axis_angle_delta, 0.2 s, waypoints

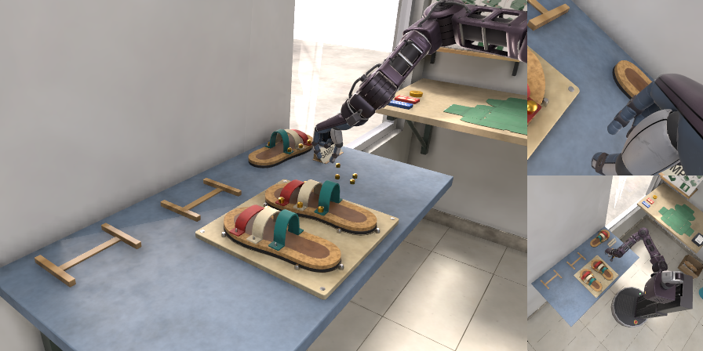R 491 -288 82, 2 0 -100, 86 -51 2, 12, tips 13 22 104, 13 56 105, 5 37 62, -8 33 56, -18 33 50. Base. Camera 521 714 513, 10 -89 -44, -99 -12 2

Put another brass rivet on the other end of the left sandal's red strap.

position: -2.5 -4.0 -2.2; rotation: -0.59 0.79 -0.15 0.5; gripper: 1.2; thumb: 0.0 0.0 0.0; index: 0.0 0.0 0.0; middle: 0.0 0.0 0.0; little: 0.0 0.0 0.0
base: 0.0 0.0 0.1
